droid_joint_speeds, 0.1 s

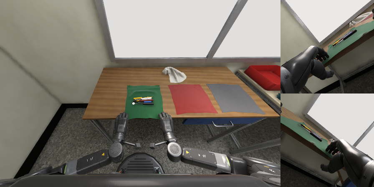R joints 13 46 -77 119 -58 -70 99, 358 -142 832, 64 3 -77, 77 3 64, 50, tips 15 14 124, 21 79 125, 4 79 125, -13 80 122, -28 82 109. L joints 5 34 -67 116 -60 -68 89, 356 94 833, 64 -1 -77, -77 2 -64, 49, tips 15 -14 124, 21 -79 125, 4 -78 125, -13 -79 122, -27 -82 109. Torso joints 356. Base. Head 0 49. Camera 70 0 1445, 66 0 -75, 0 -100 0

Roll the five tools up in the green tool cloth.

[-0.11, -0.10, -0.06, -0.30, -0.67, -0.08, 0.40, 0.49, 0.000, 0.000, 0.000, 0.000, 0.000, 0.000, 0.000, 0.000, 0.000, 0.000, 0.000, 0.000, 0.000, 0.000, 0.000, -0.08, -0.03, -0.07, -0.23, -0.58, 0.00, 0.46, 0.49, 0.000, 0.000, 0.000, 0.000, 0.000, 0.000, 0.000, 0.000, 0.000, 0.000, 0.000, 0.000, 0.000, 0.000, 0.000, 0.000, 0.000, 0.000, 0.00, 0.00, 0.00]
